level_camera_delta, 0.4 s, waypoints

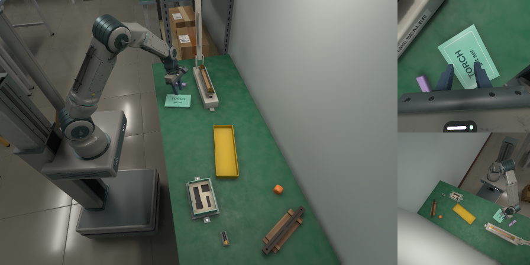R -112 812 918, 17 98 -10, -47 -1 -88, 38. Base. Camera 888, 0 79 61, 100 0 0

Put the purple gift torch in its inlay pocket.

R470514635505476511500
